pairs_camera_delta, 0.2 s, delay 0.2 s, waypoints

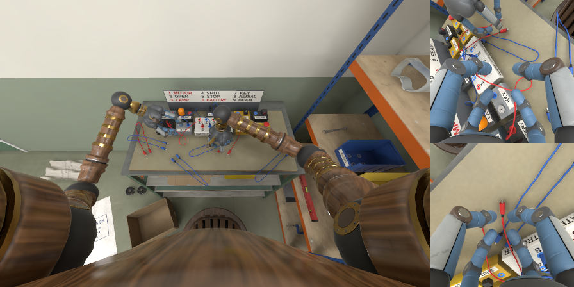R 30 7 941, 0 49 87, -14 -86 49, 34, tips 0 -27 179, 27 0 179, 0 27 179, -27 0 179. L -220 -92 863, 70 35 62, 0 87 -50, 58, tips 0 39 179, 39 0 179, 0 -38 179, -39 0 179. Base. Head 0 60. Camera 919, 0 -50 -87

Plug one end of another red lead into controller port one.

R: position x=-4 y=+8 z=+3 rotation rx=-0.1 ry=+0.1 rz=-0.2 grip=-1 thumb thumb_x=+0 thumb_y=+1 thumb_z=+0 index index_x=-1 index_y=+0 index_z=+0 middle middle_x=+0 middle_y=+0 middle_z=+0 ring ring_x=+1 ring_y=+0 ring_z=+0 | L: position x=+0 y=+0 z=+1 rotation rx=-0.1 ry=-0.3 rz=-0.3 grip=+1 thumb thumb_x=+0 thumb_y=+1 thumb_z=+0 index index_x=+1 index_y=+0 index_z=+1 middle middle_x=+0 middle_y=-1 middle_z=+0 ring ring_x=-1 ring_y=+0 ring_z=+0 | base forward=+0 left=+0 turn_left=+0.0 | head pan=+0.1 tilt=+0.0
